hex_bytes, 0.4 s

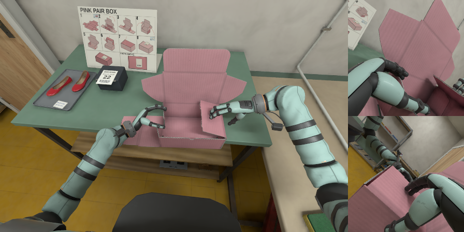R 169 452 309, -46 89 3, -89 -46 7, 72, tips 13 -3 104, 18 82 105, 4 81 105. L -46 466 328, 99 11 -6, -8 16 -98, 64, tips 18 -1 106, 18 -77 106, 6 -78 105. Base. Head 6 50. Camera 1407, -1 81 59, 100 1 0

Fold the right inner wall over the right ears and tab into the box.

7F4733954CFB7F87C31B88008008008008008007F681080A8018007FC8008008002BE800800800800800800800800800800800800800800
